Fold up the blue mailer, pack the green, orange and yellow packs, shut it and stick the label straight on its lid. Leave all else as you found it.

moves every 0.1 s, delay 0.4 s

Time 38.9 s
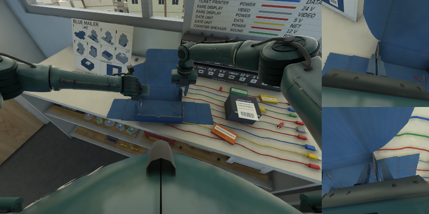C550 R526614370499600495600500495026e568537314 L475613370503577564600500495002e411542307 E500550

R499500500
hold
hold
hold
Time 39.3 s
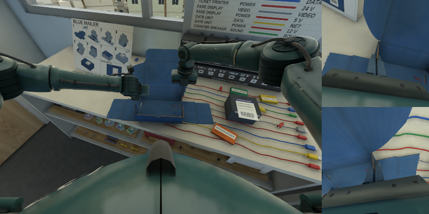C550 R526614370499600495600501494002e568537314 L474613370503577564600500495002e411542307 E500550

hold
hold
L500499500501500500524
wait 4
L500501500
L500499499
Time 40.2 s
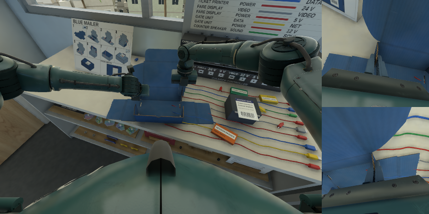C550 R526614370499600494600501495002e567538314 L475613370503577564600500495012e411542307 E500550

L500493496e497494499
R501500500503500499500 L499485492e494487498
R501500499507500499500 L496476486499500499500
R501500497512499499500 L491471481497501498500
R500501495518499499500 L481471478493503496500
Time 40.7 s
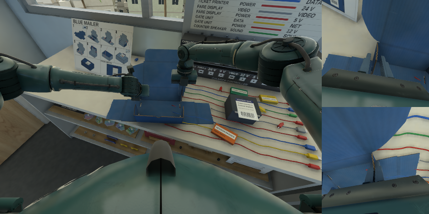C550 R526614370499600494600501495002e567538314 L475613370503577564600500495026e411542307 E500550

R500502492523500498500 L470478478488504493474
R500503490525500498500e520482493 L457489479483506490500e454487463
R499503490525499498500e519494494 L450499481480507488500
R498504491524499498500e515505496 L447508485478507486500
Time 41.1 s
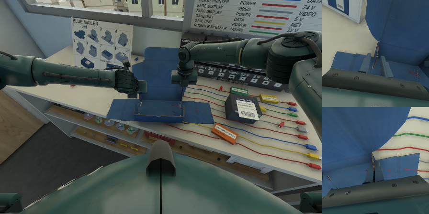C550 R526613369500600503600501495002e572534313 L473603364504578563600499495026e405535304 E500550

R498505492523500499500 L449515489477507484500
R499505494518500499500 L452523494477506482500
R499504496512500500500 L458530498479505482500
R501503498506500502500 L467535500482503483500
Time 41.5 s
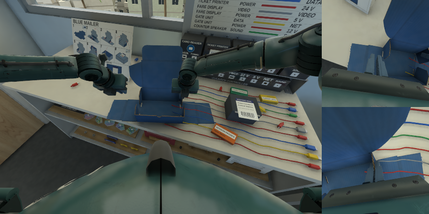C550 R526615365502593537600500495002e581528311 L457598355520588544598483488003e387531290 E500550

R502503499501500505500 L478536501485502485500
R503502500499500506500 L488533501489502489500
R502502500499500505500 L495528501494501492500
R502502500500501503500 L499520500498500496500
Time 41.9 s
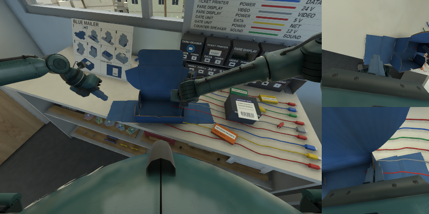C550 R526616363502579561600501495002e584532310 L436607353545588513589456490000e380538281 E500550

L501513500
L502505500500500500500
hold
hold
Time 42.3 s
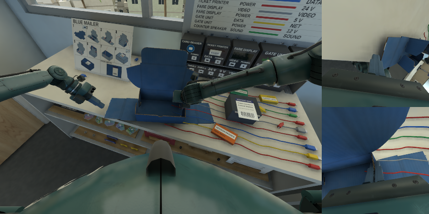C550 R526616362496578562600508496002e588533308 L430620353561580497579439496000e385549286 E500550

L508500500
L517500500
L520499499
L518497500500500499500e503496505
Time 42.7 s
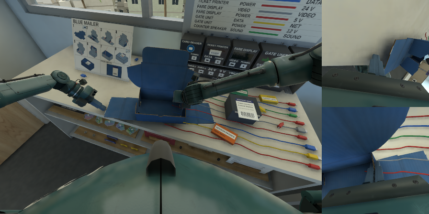C550 R526616362495578563599509495002e589533308 L430623353562579497579438496000e386551287 E500550

L514488500500500496500
L511478500500500493540
R499502500499500500500 L511476499500500490540
L513481499499500488540
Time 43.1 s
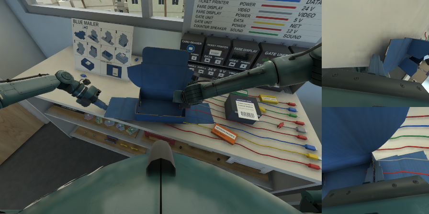C550 R526616362495578563599510495002e589533308 L435623353561579497579438496000e387551288 E500550

L514488499499500487540
L517492500499500488540
L521498499499501489534
L526503498499501490500
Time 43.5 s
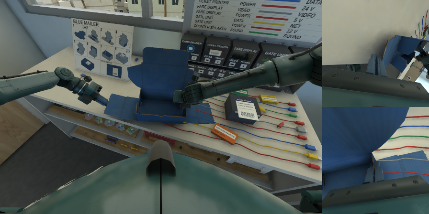C550 R527616362496578562599509495002e589533308 L440616353568573497573432496008e386550287 E500550

L526509498499500493500
L523510499500500496500
L519509499
L516506499
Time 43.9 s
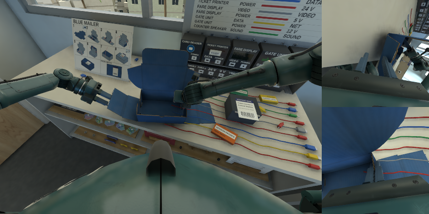C550 R527616362498578562600507494002e589533309 L446612353580560496560420497044e386553287 E500550

L515503499
L516501499
R498503501499500500500 L514495499
R498503501499500498500 L511490499
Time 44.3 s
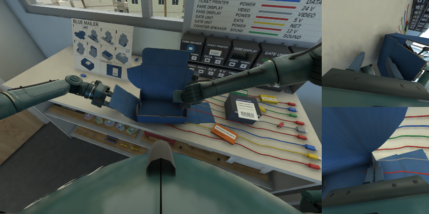C550 R527616362496578562599509495002e589533308 L456615352584554496554416497060e389558289 E500550

R497503501499500497500e489497504 L511486500500500504500
R498503501499500495500e489496504 L513484501500500506500
L516484501501500508500
R501503500500500495500 L517487500501500509500
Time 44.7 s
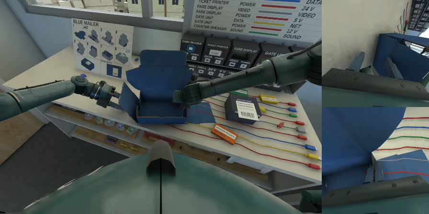C550 R527616362498578562600506495002e588533309 L462615352584554496554416497060e390558290 E500550

L518491500501500511500
L520493500501500512497
L520496500501500513500
L517501500501500514500
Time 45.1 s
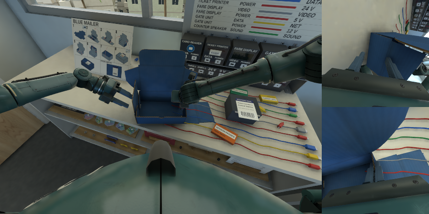C550 R525616362501579562600503495002e585532310 L467609352579561496561420497060e391553291 E500550

L513504500501500516500
L509504500502500517496
R499503499501500500500 L505507501506499520500
R499504499503500500500e504510499 L500511502510499522494e521471513
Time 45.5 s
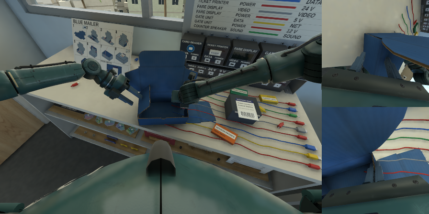C550 R526616363503578562600501494002e584532310 L474606351568574497574432496056e394545296 E500550

R499504498505499500500 L498513504514498522500
R500504499504500500500 L496515505517497521493
R500504499502500500500 L496516505518497517500
R500503500 L496515504516497513500e514493506
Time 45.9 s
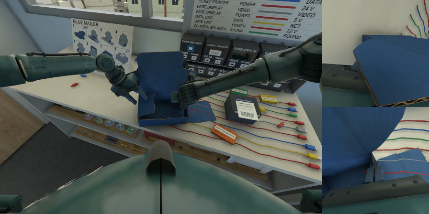C550 R526616362503578562600500495002e584532310 L478607351551586499586449495052e401537302 E500550

L497509503510498507500
hold
hold
hold
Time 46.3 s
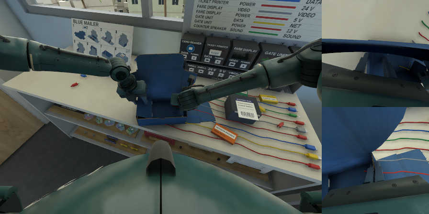C550 R526616362503573568600501495002e585535310 L478612353520595523598481491040e410526306 E500550

L497509503501499504492
L497516506502498507500e513511507
L497519506502497509500e512518507
L497520505501497508490
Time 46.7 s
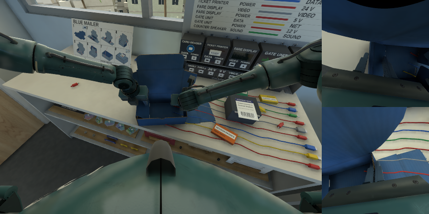C550 R526616362502573568600501495002e585535310 L477614353514594532599488491039e412526307 E500550

L496516503499498505467
L496513501
L497509501
L498507500
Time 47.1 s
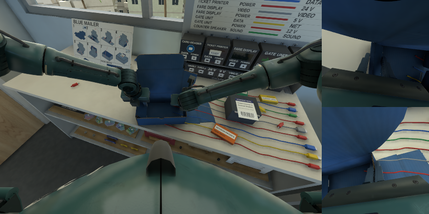C550 R526616362502573568600501495002e585535310 L477618355506594535600496494033e415529309 E500550

L497505500
L497503500
hold
hold
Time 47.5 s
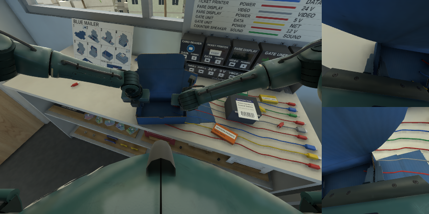C550 R526616362503573568600501495002e585535310 L475619356502594535600500497010e416530310 E500550

hold
L499504498505499501508
L500505498511496500500
L500505499515497501508
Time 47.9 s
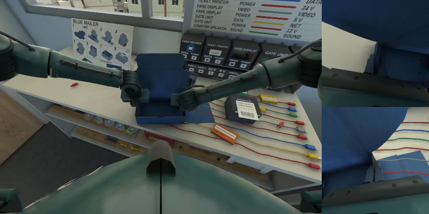C550 R526616361503573568600501495002e585535310 L474619356502594535600499497010e416530309 E500550

L500506499514499501500
L500506499512500501508
L500507498510500501500
L500508498506500501500e498515500
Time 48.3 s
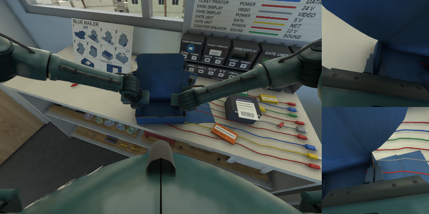C550 R526616362502573568600501495002e585535310 L474620356501589545600499501012e415531309 E500550

L500510498e498516499
L499512498500500501508
L499514498
L499514498
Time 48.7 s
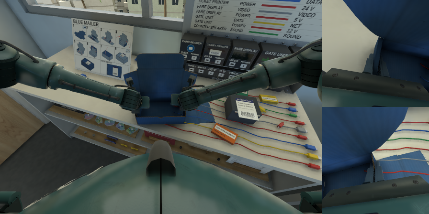C550 R526616362502573568600501495002e585535310 L474620356500580560600499501014e415535309 E500550

hold
hold
hold
hold
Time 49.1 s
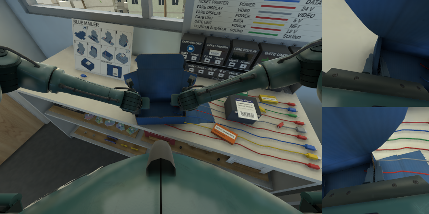C550 R526616362502573568600501495002e585535310 L474621357500579561600499502014e413538309 E500550

hold
hold
hold
hold
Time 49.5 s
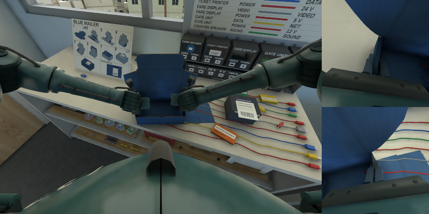C550 R526616362502573568600501495002e585535310 L474621356499580560600499502014e414538309 E500550

hold
hold
hold
L499506497495500501512
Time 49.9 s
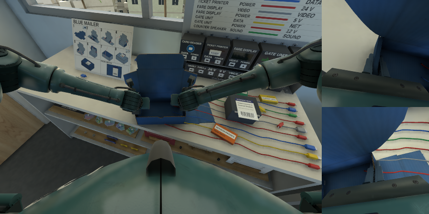C550 R526616362502573568600501495002e585535310 L474621356499580560600499502014e414538309 E500550

L499502496489500501500
L501500495487500500500
L502501495487500500500
L501503494487500500500
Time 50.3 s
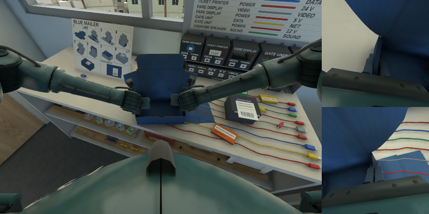C550 R526616362502573568600501495002e585535310 L474621356499581559600500502014e414538309 E500550

L501503494488500500500
hold
L500501498498500500500
hold
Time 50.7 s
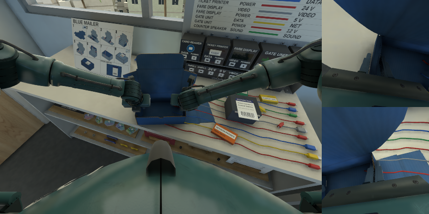C550 R525616362502573568600501496002e585535310 L475621353499591542600500502026e415535309 E500550

L499501500499500500474
hold
L499500501500500500500
hold
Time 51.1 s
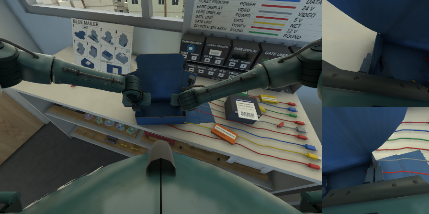C550 R525616361502573568600501496002e585535310 L475622352499594535600500502026e415535309 E500550

hold
hold
hold
L500498500
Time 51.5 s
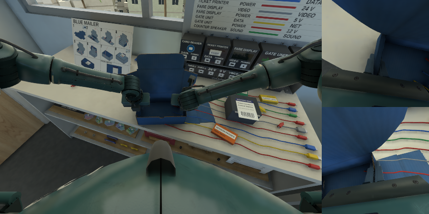C550 R526616362503573568600501495002e585535310 L475622352499594534600500502009e415535309 E500550

L500497500
L499496501e501493500
L500496501e501493500
Le498497499
L501498500
hold
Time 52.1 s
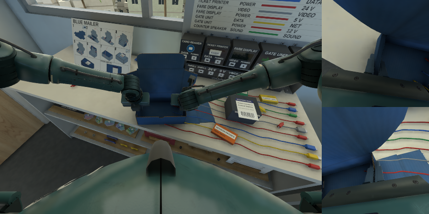C550 R526616362502573568600502495002e585535310 L474621352499594534600500503008e414534309 E500550

hold
L501500500506501499508
L501501500512501499500
L501501500516501499500
L501501499515501499500
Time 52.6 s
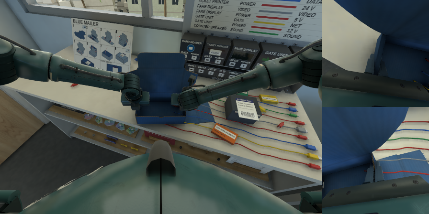C550 R525616362501573568600502495002e586535310 L474620352498594534600501503008e415533309 E500550

L501501499514501500500
L501502499512501500500
L501503500508501499500
L501506500505501500508
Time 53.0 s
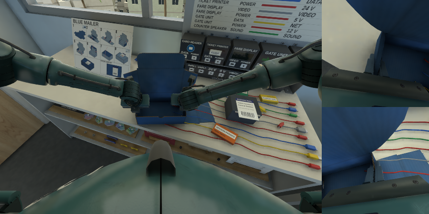C550 R525616362502573568600502496002e585535310 L474621352498589546600500503009e414534309 E500550

L501508500
L501510499
hold
hold
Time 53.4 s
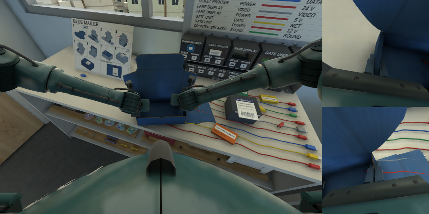C550 R525616362502573568600501496002e585535310 L474621352498582558600500504009e413537309 E500550

hold
hold
L501511499502502500500
Le502504501
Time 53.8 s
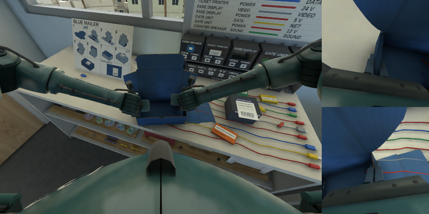C550 R526616362502573568600501496002e585535310 L474621352498581559600500504009e413537309 E500550

hold
hold
R501503501499500500538 L501510499
R502501500500498501500 L501506499
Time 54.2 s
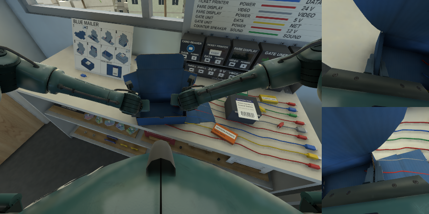C550 R525616362502573568600501496002e585535310 L474621352498581559600500504009e413537309 E500550

R503498499501495503500 L499502499
R502496492500495502500 L499501499
R502496484499497500500
R501496473498498498500e507494497 L498502500
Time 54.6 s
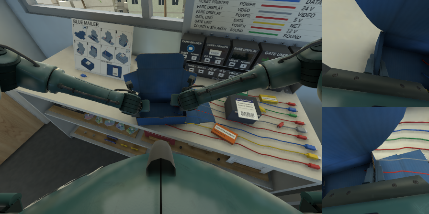C550 R526616362502574568600501496008e585535310 L474621352499581559600500503009e414537309 E500550

R502496466497498498500e506492497
R502496470497499498500
R502498479497499498500e506502497
R500499489 L498503500
